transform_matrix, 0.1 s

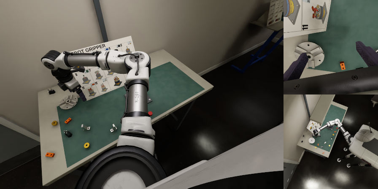R 761 166 956, -1 -1 -100, -83 -56 1, 110. Base. Head -21 51. Camera 241 -27 1467, 59 -22 -78, -36 -93 0
matrix: 0.561 -0.828 -0.006 0.761 -0.828 -0.561 -0.007 0.166 0.003 0.009 -1.000 0.956; gripper: 0.110
base: 0.000 0.000 0.000
head: -0.365 0.889

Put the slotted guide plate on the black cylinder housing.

matrix: 0.562 -0.827 0.001 0.778 -0.827 -0.562 -0.004 0.230 0.003 0.001 -1.000 0.939
